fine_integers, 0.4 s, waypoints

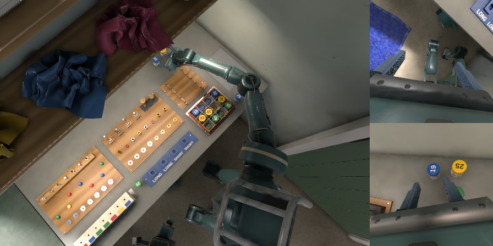R 628 -547 84, 68 -3 -73, -6 -100 -1, 52. L 288 198 230, 0 0 -100, 0 -100 0, 110. Base. Camera 292 -33 1239, 9 -21 -97, -93 -38 0
62795,-54740,8350,29087,-971,11523,5166,28812,19834,23041,31366,1,-33,11000,0,0,0

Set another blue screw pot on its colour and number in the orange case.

67913,-55891,8333,28476,-1890,11841,5166,28782,19857,23060,31365,-1,-43,11000,0,0,-1
